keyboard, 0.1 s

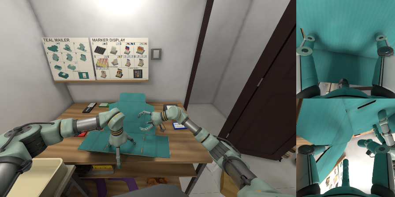R -43 479 494, -88 46 14, -44 -65 -62, 70, tips 0 -44 145, 37 21 145, -37 22 146. L -153 544 336, 1 100 -4, 80 2 59, 142, tips 0 83 146, 71 -42 146, -71 -41 147. Base. Head -12 30. Camera 559, 0 51 86, 100 0 0

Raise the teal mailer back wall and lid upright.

R> a1 s6 i4 q1 l1 x3 L> x7
